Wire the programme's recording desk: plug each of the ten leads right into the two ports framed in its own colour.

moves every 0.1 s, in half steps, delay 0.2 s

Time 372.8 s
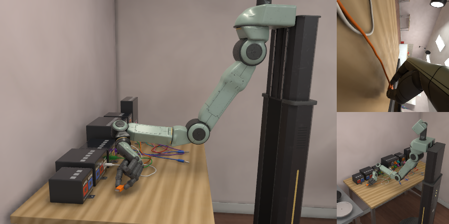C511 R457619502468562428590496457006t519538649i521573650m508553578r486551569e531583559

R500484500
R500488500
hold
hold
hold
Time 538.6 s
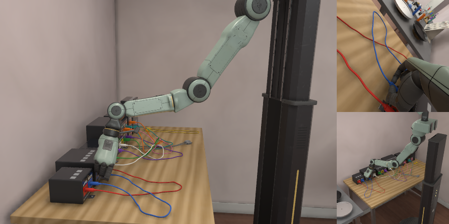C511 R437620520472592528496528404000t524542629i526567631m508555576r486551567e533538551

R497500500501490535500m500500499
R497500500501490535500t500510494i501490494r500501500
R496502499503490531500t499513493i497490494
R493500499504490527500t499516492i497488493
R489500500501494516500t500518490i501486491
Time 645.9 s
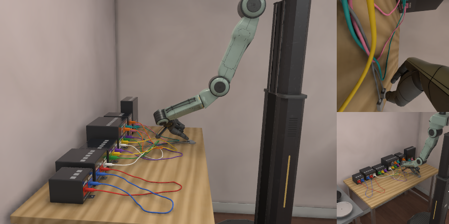C511 R524621663577561519479496598015t519532649i520580650m508552590r487548579e561538617

R500510503
R497504506
R499500510
R497500514
R497500517
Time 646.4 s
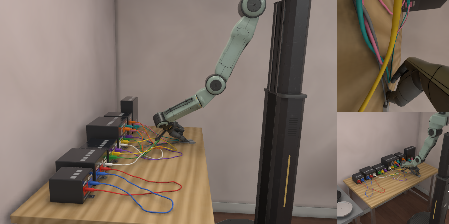C511 R524625664577562518480496598016t519531649i520580650m508552590r487548579e558537618

R497500517
R499500516t501501500
R499500513
R499500504
R500500497t502501499
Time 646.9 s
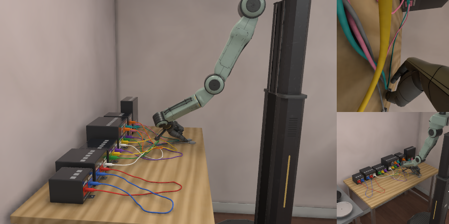C511 R523624668577562518480496598016t519531649i520580650m508552590r487548579e557536619

R501500496
hold
Rt501500500
hold
R500500497500498500500
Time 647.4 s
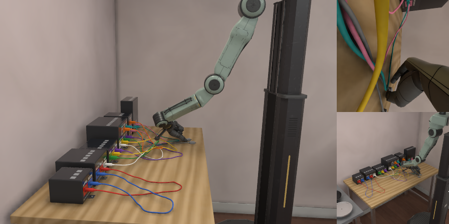C511 R523624668577562518480496598014t520533648i520580650m508552590r487548579e557536619

R500500492501484501500t501499501
R503500486501470501500
R508500483500464500500
R508502486500464500500
R510502496500478500500
R511502503t501499500
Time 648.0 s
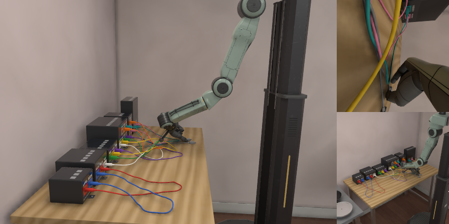C511 R523624666572562532462496592015t520533649i520580650m508552590r487548579e569541616

R508502506
R507504504t501499500
R506502503t501499500
hold
hold
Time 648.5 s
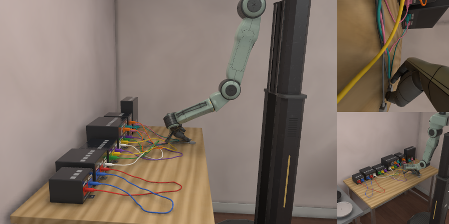C511 R525625666568562539453496588015t519532649i520580650m508552590r487548579e577542615

hold
R501502501
R500502503
hold
hold
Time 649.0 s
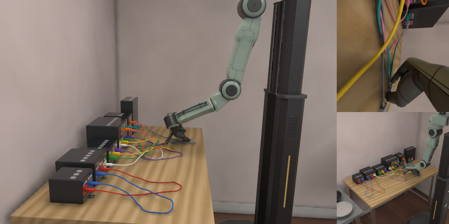C511 R526625666568562539453496588016t519531648i520580650m508552590r487548579e577543615

Rt502501501i500497500
Rt501505500i500493499
Ri501493500
Rt501507500i501494500
Ri501495500
Rt501505500i501493500
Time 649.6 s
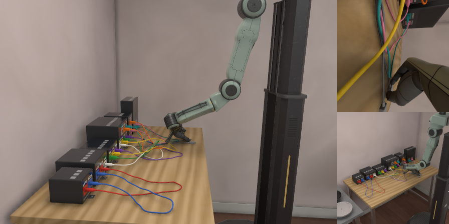C511 R526625666568562539453496588010t518534649i521574650m508552590r487548579e577543615

Rt501503499i500495499
R501502499500498500500t502509497i502491496m500500497r500500498
Rt502514496i502486495m500499496r500500496
R500502500500500500500t502515496i502485495
R500500500m500500496r500500496
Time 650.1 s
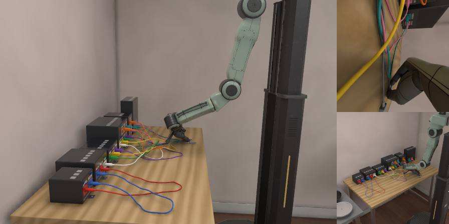C511 R526625666568562540452496588006t519538649i521572650m508552587r487548577e577543615

Rm500500496r500500497
R500496500t502512497i502488496m500500496r500500497
R501492501t501508498i501492498m500500496r500501497
R504488504t502506498i501494498m500500496r500501497
R507484507m500500496r500501497
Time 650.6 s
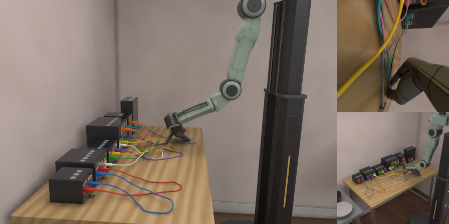C511 R526624666568562540452496588005t518537649i521571650m508552582r487548573e577543615

R507480510i501493498m500501497r500501498
R506476508r500502499
R506474506
R503476503
R500480500
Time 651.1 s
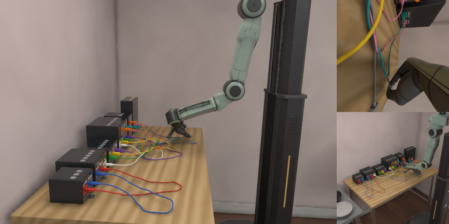C511 R527619668568562540453496588007t519537648i521571650m508553577r487551569e582543615

R500486500
R500490500
hold
hold
hold
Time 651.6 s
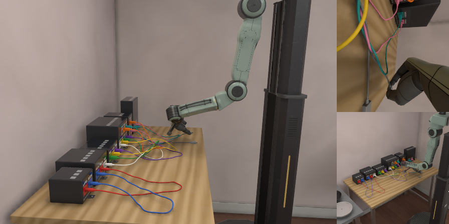C511 R527614669568562540453496588007t519537648i521571650m508553577r487551569e585544615

R499490513500498500500t500509498i501491497
R499482530500492500500m500500499r500500499
R499480544500480500500
R497482557500468500500t501512497i502490497m500501499
R493484564500460500500t502514496i502488496r500500499
R486484565500452500500t502516496i502486495
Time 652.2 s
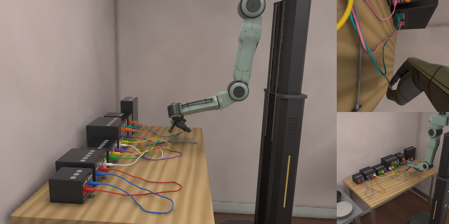C511 R527611675565562545446496584007t518537648i521571650m508553577r487551568e589544616

R479484558500448500500t502517495i502484494
R477484551501448501500t502519495i503482494
R477484545501450501500i503481493
R479486538499450501500t503520494
R483490528499456501500t503519494
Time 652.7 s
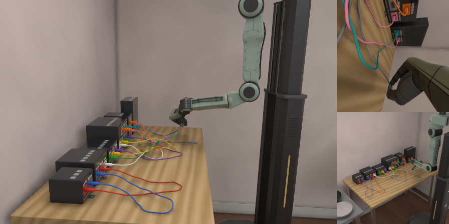C511 R521607692541562567416497554006t518537648i521570650m508554576r487551567e603544613

R489492520501462501500
R490494513501468501500
R493496510501474501500
R494498508500478500500
R496498507500480500500
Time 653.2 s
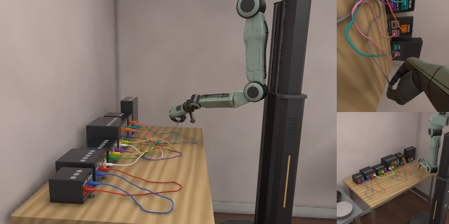C511 R516604700513562577402498518006t518538648i521571650m508554576r487551567e608544607

R496498507500482500500t503516495i503484494m500500499
R496498504500484500500t503518495i503482494
R496498504500484500500t503512497i502488496
R496498504500484500500t502508498i501492498
R496498504500484500500i501491497
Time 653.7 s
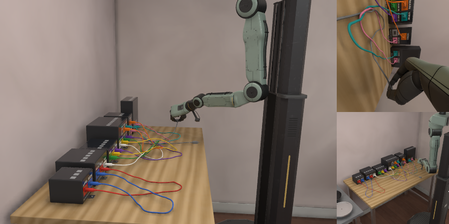C511 R514604702498562578400497500006t518538648i522571650m508554576r487551567e608544605

R496498504499482499500
R494498503499480499500
R494498503499478501500
R496500504499474501500
R494498506500468500500
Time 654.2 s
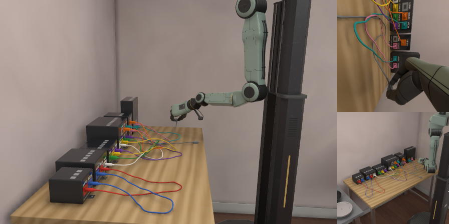C511 R512603703484563576402498481007t519537649i521571650m508554575r487551567e605544605

R490496507501464499500t501511497i501490497
R489496509499462499500t501513497i502488496
R487498510499462499500t502514496i503486495
R489498511500466500500t502516495i503484494
R487498510499474499500t503518495i503482494
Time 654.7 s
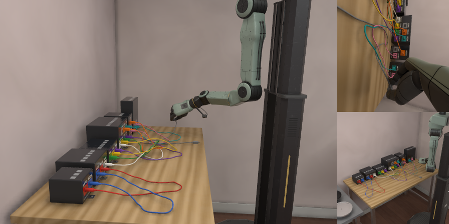C511 R509603704463563568411498454007t519537648i521571650m508554575r487551567e599544610

R483498506499484499500t502519494i502481493
R483500503500492500500t502515496i502485495
R489500500t502510498i501490497
R497500500499500499500t502508498i501491497
Rt502509498
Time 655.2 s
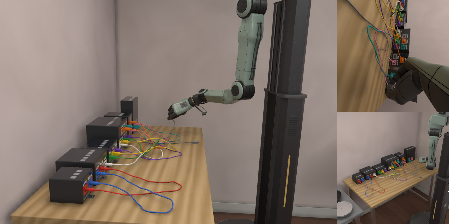C511 R504602706449563559423498436006t518538648i521571650m508554575r487551567e594544620

R500500500500500500500
hold
hold
R501498499e503510497
Re501518496
Re501524496
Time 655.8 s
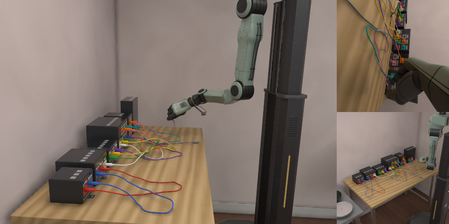C511 R504602706449563559423498436007t519537649i521571650m508554575r487551567e594544620

Re501528496
Re501532496
Re501536496
Re501540499
Re501540499
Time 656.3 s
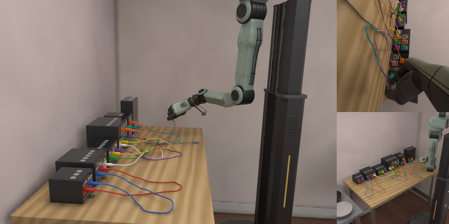C511 R504602705449563559423498436007t519537649i521571650m508554575r487551567e595551619

Re500540500
Re500540500
Re499540501
Re499540501
Re497538503
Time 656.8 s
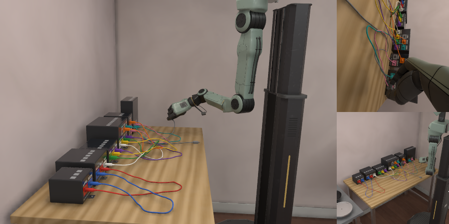C511 R504602705449563559423498436007t519537649i521571650m508554575r487551567e595562618

Re499534504
R499500501e499528504
Re499524504
Re499518501
R500502500
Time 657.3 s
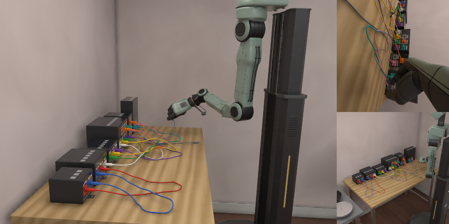C511 R504602705449563559423498436007t519537649i521571650m508554575r487551567e595573619

hold
hold
hold
R487498499500496500500
R473496499500490500500
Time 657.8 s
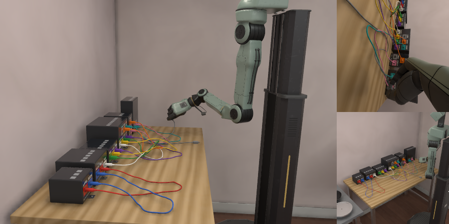C511 R504602706449563559423498436007t519537649i521571650m508554575r487551567e594574619

R460496494499482499500
R450498487497474500500
R446500480497466500500t501511497
R446504472497460500500
R455508466496458499500t501512497i502489497
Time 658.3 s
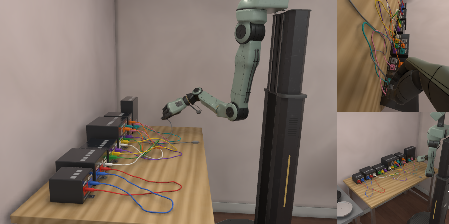C511 R492602702439564547438498422007t519537649i521571650m508554575r487551567e588573629

R467512462496460499500t501514496i502486496
R479512465499468499500t502516495i503484495
R484510468499474499500t503518495i503483494
R489506475499480499500t503515496i503485495
R491506483497486500500t502509498i501490497
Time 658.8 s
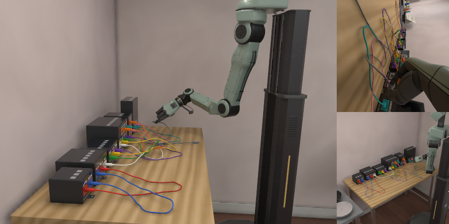C511 R483604693428565525465497407006t518538648i522571650m508554575r487551567e581571638

Rt502508498i501491497
hold
R503500500
hold
hold
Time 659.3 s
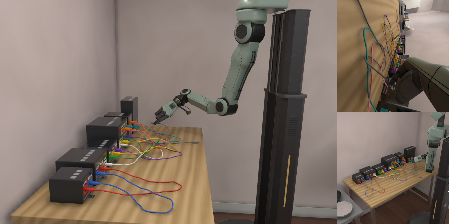C511 R481605689426565518473495404007t518537649i522571650m508554575r487551567e579570640

R499500499
R497504494500498500500
R494508486499496499500
R486512475497492500500
R479518465496488501500
R473524456494486500500
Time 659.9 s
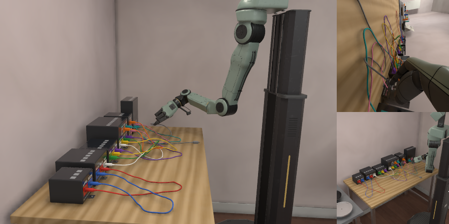C511 R481606688426566516474495404007t518537649i522571650m508554575r487551567e578570640

R465526451494486500500
R457524452496486501500
R455522458496488501500t503512497i501490497
R459518468494492500500t503514496i501488496
R462512479497494500500t503516496i502486496
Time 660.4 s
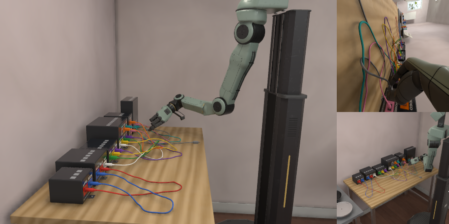C511 R471613674424565503488490401007t518537649i522571650m508554575r487551567e572568641

R469508489t503517495i502484495
R475504494t503515496i502486496
R486502497t503513497i502488496
R494500497t502510498i502490497
hold
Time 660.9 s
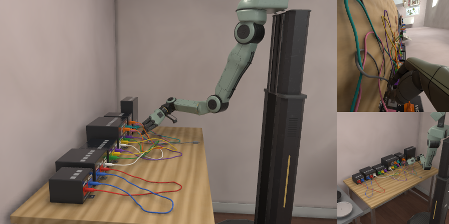C511 R462616669424566499491489401006t519538649i521571651m508554575r487551567e567566643

R500500500
hold
R496500501
R487498501501502501500
R480498503
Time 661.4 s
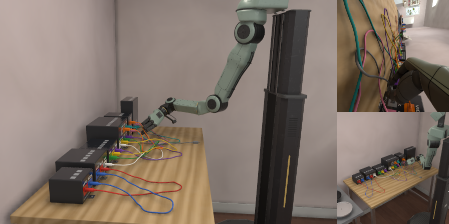C511 R461616669424566499491489401007t519537649i522571651m508554575r487551567e566566643

R477498503504502501500
R475500503506502500500
R476500501504502501500
R482498501503502500500
R487498501503502500500
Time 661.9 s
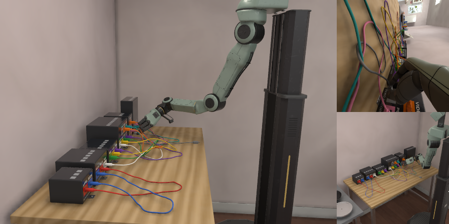C511 R455616670424565502490491401007t519537649i522571651m508554575r487551567e563564644

R493500501
hold
hold
R497500500497500500500
R494500500
R494500500497498500500
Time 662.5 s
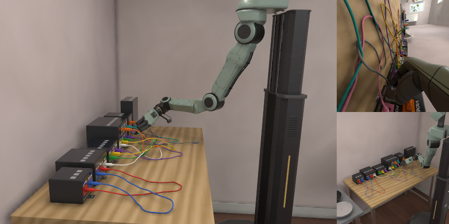C511 R453616670424564504489493401007t519537649i522571651m508554575r487551567e562563645

R494498500496498499500
R496498501
hold
hold
hold
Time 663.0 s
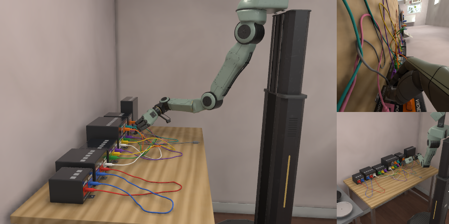C511 R452615670424565501490490401007t519537649i522571651m508554575r487551567e560562646

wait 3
R499500499501498501500
R499500499504498501500
R499500499504500501500i501489497
R497500500503500500500
R496500499
R493500499
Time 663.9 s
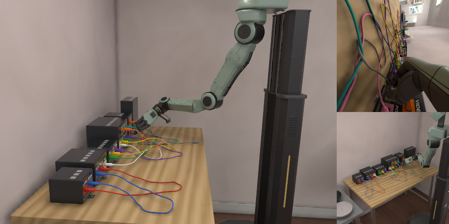C511 R452616670423564502491492401007t519537649i522571651m508554575r487551567e560562646

R493500501
R493500501t501514496i502486495
R493500501t501516496i502484495
Rt502518495i503483494
Rt502520494i503481493
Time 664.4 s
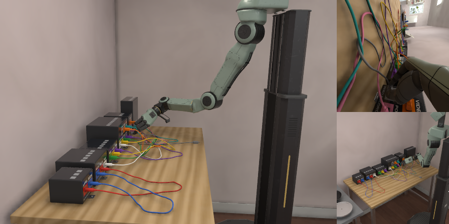C511 R451616670423564502491493401007t519537649i521571651m508554575r487551567e559562646

Rt502522493i504479492
R494500500t503527490i505474489m500500501
R493500501t504539483i507463481
R492500500t505541482i508461480
R490500501
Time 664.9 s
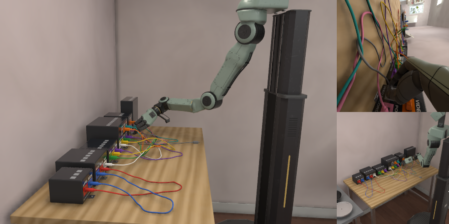C511 R451615670423564502491493401006t519538649i521570650m508554575r487551567e559562646

R487502501i508461479
R487502501
R484500501
R483500503
R482500501
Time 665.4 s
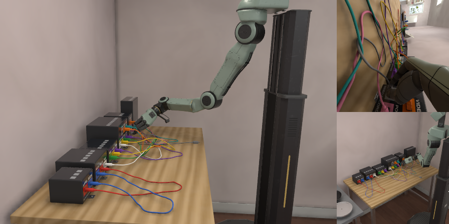C511 R450616670424564502491493401005t519538649i522570650m508554576r487551567e558561646

hold
hold
hold
R483502503t505544479i508457476
R483500503500498500500t506546477i509455474
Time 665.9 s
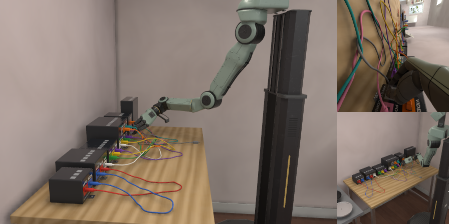C511 R450615670424565502491493401005t520538649i522570650m508554576r487551567e558561647

R482500504t506547477
R480500503500498500500
R480500503
R479502501501502501500
hold
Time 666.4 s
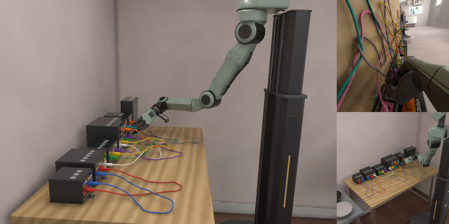C511 R450615670424565501492492401005t520539649i522570651m508554576r487551567e557560647

R477502503500498500500
hold
hold
hold
hold
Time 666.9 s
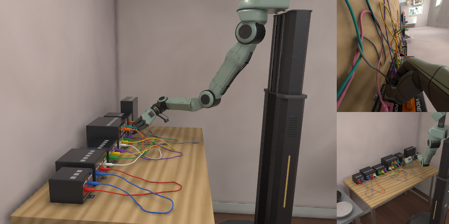C511 R449615670424565501492492401005t521539649i522570651m508554576r487551567e556560648

R477500503501498501500t506551473i510450469
R477500503500496500500t506552472i510449468
R476502504501496499500i511449467
Ri511448467
R480500500500502500500
R479500499500504503500
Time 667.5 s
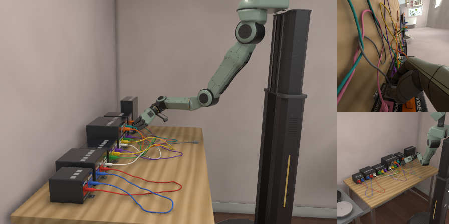C511 R448616671425566500494492400004t520540648i522571651m508555576r487551567e555559649

R479500499
R477500500500498500500
hold
hold
Rt507550473i511448468
